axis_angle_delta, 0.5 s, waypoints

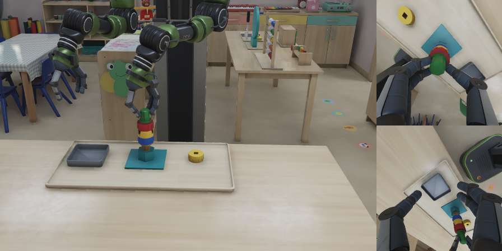R 488 -343 225, 0 0 -100, -86 50 0, 70, tips 0 -44 146, 12 43 147, -12 43 147. L 553 -86 187, -4 6 -100, 64 -76 -7, 24, tips 0 20 145, 12 -23 147, -12 -20 146. Base. Camera 1701 101 671, -91 -3 -42, -4 100 1

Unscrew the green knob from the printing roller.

right position: 0.1 -0.1 0.0; rotation: 1.00 0.00 0.02 0.5; gripper: 7.0; thumb: 0.0 0.1 0.0; index: 0.0 0.0 0.0; middle: 0.0 0.0 0.0
left position: -0.2 0.0 0.0; rotation: 0.00 0.00 -1.00 60.3; gripper: 3.8; thumb: 0.0 0.8 0.0; index: 0.0 -0.3 0.0; middle: 0.0 -0.6 0.0
base: 0.0 0.0 0.0
